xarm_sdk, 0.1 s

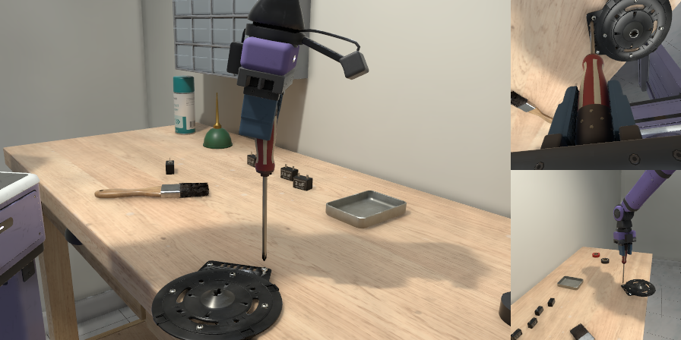R 766 89 211, -16 2 -99, -7 -100 0, 27. Camera 836 -495 331, -12 95 -29, 99 13 1
arm.set_servo_cartesian([766.2, 88.6, 211.3, -179.7, 9.5, -3.9])
arm.set_gripper_position(246)

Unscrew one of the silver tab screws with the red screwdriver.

arm.set_servo_cartesian([766.2, 91.4, 211.7, -179.3, 9.5, -30.0])
arm.set_gripper_position(159)
